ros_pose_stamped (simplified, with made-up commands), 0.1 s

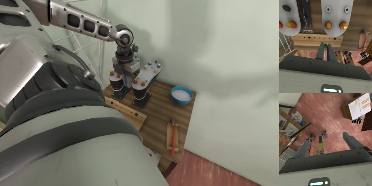R 379 -270 263, 0 0 -100, 0 -100 0, 110. L 256 449 188, 1 1 -100, 31 -95 0, 11. Base. Head 58 44. Camera 83 69 527, 38 61 -69, 85 -53 0
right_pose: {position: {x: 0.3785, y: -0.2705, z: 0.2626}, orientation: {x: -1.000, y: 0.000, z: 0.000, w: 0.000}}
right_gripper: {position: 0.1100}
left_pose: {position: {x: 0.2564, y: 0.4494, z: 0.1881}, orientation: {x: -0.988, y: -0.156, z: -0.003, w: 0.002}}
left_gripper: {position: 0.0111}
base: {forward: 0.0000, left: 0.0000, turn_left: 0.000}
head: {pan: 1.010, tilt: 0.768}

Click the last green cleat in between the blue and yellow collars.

right_pose: {position: {x: 0.3789, y: -0.2702, z: 0.2626}, orientation: {x: -1.000, y: 0.000, z: 0.000, w: 0.000}}
left_pose: {position: {x: 0.2968, y: 0.4667, z: 0.2121}, orientation: {x: -0.985, y: -0.174, z: 0.000, w: -0.001}}
left_gripper: {position: 0.0000}
base: {forward: -0.0002, left: 0.0001, turn_left: 0.000}
